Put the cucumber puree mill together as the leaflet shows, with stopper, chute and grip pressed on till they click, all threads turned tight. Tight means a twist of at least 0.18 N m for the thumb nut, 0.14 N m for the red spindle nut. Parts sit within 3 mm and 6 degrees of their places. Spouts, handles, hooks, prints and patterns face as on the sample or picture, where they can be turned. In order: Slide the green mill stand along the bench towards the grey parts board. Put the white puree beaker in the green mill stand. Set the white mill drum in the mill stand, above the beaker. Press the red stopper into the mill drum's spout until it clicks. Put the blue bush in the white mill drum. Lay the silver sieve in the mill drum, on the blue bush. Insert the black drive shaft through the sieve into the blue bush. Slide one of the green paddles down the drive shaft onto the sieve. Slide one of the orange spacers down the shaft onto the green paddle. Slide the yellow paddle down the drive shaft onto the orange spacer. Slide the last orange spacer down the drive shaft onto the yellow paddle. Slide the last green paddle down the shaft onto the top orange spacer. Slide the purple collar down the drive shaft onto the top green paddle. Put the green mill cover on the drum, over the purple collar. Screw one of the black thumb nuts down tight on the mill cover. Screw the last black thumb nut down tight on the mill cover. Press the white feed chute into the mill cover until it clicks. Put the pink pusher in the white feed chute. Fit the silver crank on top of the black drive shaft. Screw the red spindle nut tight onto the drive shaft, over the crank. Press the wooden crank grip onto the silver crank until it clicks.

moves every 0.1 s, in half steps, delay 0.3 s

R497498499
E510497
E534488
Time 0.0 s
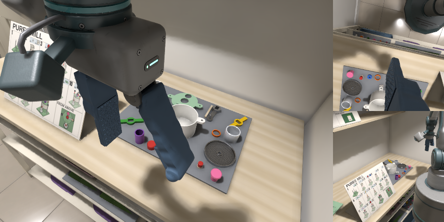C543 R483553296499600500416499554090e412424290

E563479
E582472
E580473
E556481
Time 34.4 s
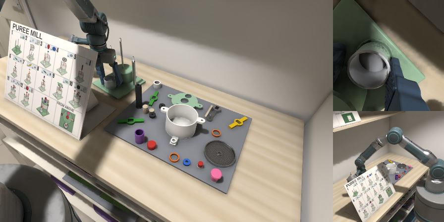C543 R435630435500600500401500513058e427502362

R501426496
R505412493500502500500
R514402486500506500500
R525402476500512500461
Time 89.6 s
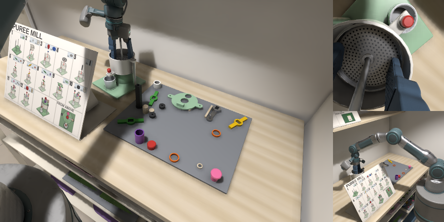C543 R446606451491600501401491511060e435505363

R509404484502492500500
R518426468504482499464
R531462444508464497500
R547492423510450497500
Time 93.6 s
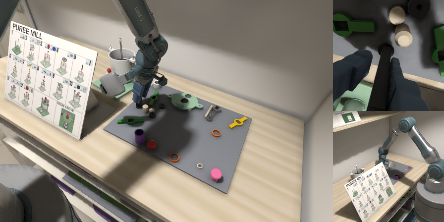C543 R474627402477597512451500413024e457491342

hold
R499498498500500500483
hold
hold
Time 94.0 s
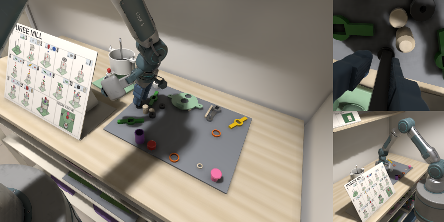C543 R474629403478597513451500413024e458492343

hold
hold
hold
hold
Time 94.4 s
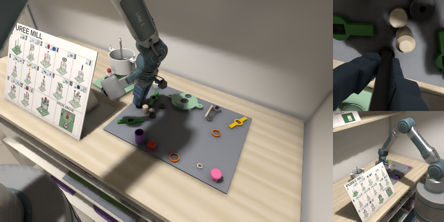C543 R475629403477597512451500413013e458492343

hold
R499484498
R499470498
R499444498
R499422498
R498404497
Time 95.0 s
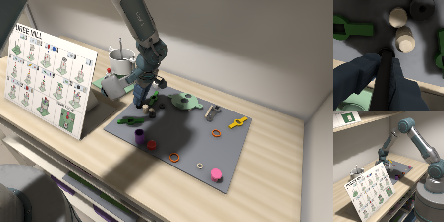C543 R475627403477597512451500413013e457490342

R498396497
R498390501
R495390507
R488396520501502502500
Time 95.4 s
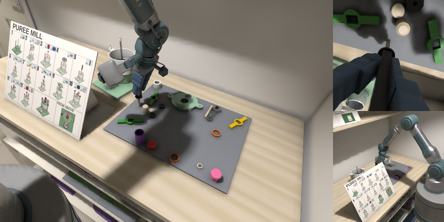C543 R474611403478597513450500413013e452481333

R481404536501504502500
R471422558500506500500
R462444578500508500500
R454466591502510499500
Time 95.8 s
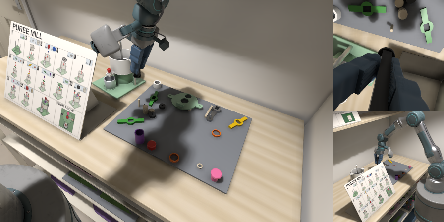C543 R473588406477597513449500414013e446475327

R453482594503510501500
R452490594503510501500
R453496595503510501500
R455498589503508500500
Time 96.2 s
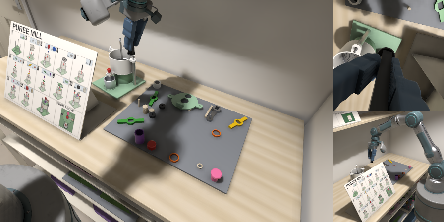C543 R465578423479597514444500417013e442479334

R463498577503508500500
R474496555503506500500
R485496532
R493496511
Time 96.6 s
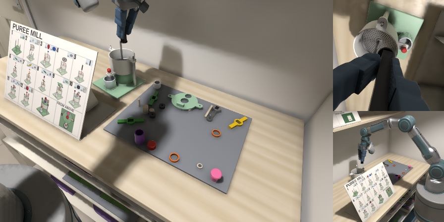C543 R455577443480597515439500421013e440487346

R497498500
R500498497
hold
hold
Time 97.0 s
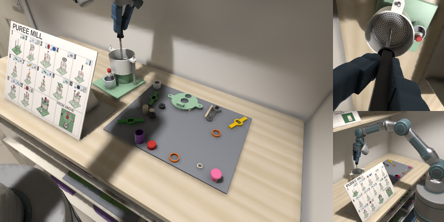C543 R452577449480597516437500422013e439490349

hold
R502496496
R503496495
hold
hold
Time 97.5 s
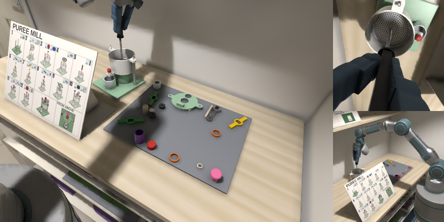C543 R452577449480597517437501422013e439490349

R500498497500502500500
hold
hold
R502500496
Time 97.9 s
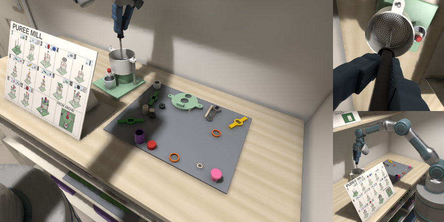C543 R453577449480597517437500423013e439490349

R503504498
R503506498
R500506497
R499504496
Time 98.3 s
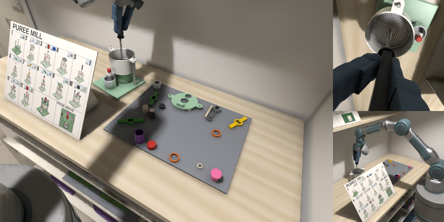C543 R453578449480597517437500423013e439490349

R499506496
R500506497498500501500
R500498497500500500500
R500498497500500500500
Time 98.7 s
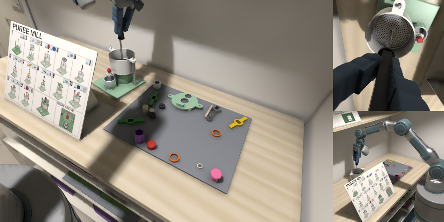C543 R453579449481597517437501423013e439490349

hold
hold
hold
hold
hold
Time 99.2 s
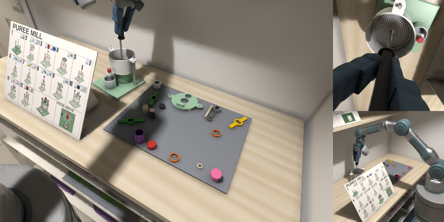C543 R453579449480597517437501423013e440490350

R501498494
R501500494
hold
R502500496
R502500499
R499500498
hold
R496500495
